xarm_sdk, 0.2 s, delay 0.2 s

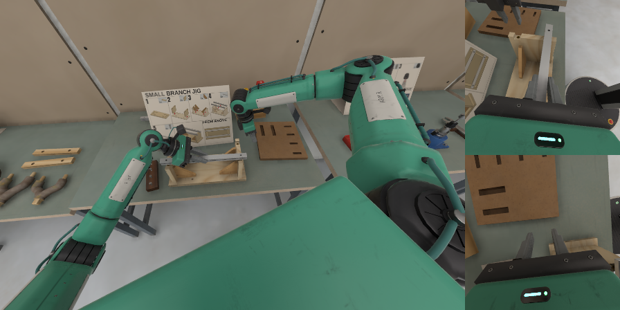R 568 -359 128, -11 -32 -94, -94 35 0, 38. L 523 -98 160, -21 -74 -64, -93 35 -10, 20. Base. Camera 124 -35 678, 55 -26 -79, -43 -90 0
right.set_servo_cartesian([567.8, -358.6, 128.5, -179.8, -19.8, -110.4])
right.set_gripper_position(295)
left.set_servo_cartesian([523.5, -98.5, 160.1, -171.0, -49.6, -117.2])
left.set_gripper_position(152)
base.move(0.0, 0.0, 0.0)

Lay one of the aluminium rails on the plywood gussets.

right.set_servo_cartesian([567.5, -358.0, 128.9, -179.7, -19.8, -110.4])
left.set_servo_cartesian([523.0, -95.7, 155.2, -157.2, -48.1, -127.5])
left.set_gripper_position(0)
base.move(-0.1, 0.0, 0.0)
